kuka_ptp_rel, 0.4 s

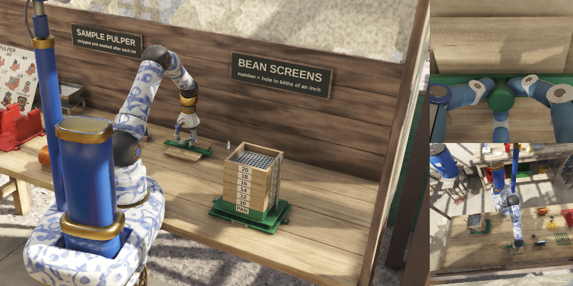R joints 4 46 -3 88 4 47 -58, 581 -54 840, -1 1 -100, 65 76 0, 15, tips 0 -17 144, 14 7 143, -13 7 143. Torso joints 519. Base. Camera -1232 -605 1859, 86 21 -47, 25 -97 3

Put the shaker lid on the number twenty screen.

PTP_REL {A1 -0.03, A2 -3.08, A3 -0.04, A4 -0.46, A5 -0.33, A6 3.53, A7 0.26}
GRIP(0.4)
